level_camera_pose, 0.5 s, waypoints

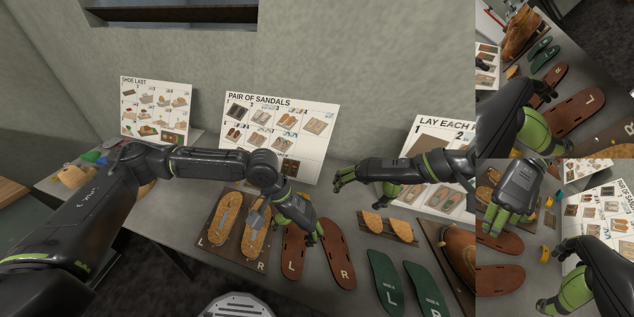R 306 349 236, 1 100 3, -79 -1 61, 74, tips 15 2 124, 24 91 125, 6 91 126, -10 41 66, -22 40 59. L 141 431 176, 0 100 0, -93 0 37, 73, tips 15 -4 125, 24 -92 126, 6 -92 125, -9 -40 65, -21 -39 60. Base. Head 4 42. Camera 1398, 0 68 74, 100 0 0
R577587309501600503421499561074t500500500i500500500m500500500r500500500l500500500 L535608294500600500407500537073t500500500i500500500m500500500r500500500l500500500 B500500500 E500500

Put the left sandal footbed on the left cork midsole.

R577587310501600503421499561074i500501500l500500499 L539611291500600500408501538073t500501500i500501500m500501500r499500501l500500501
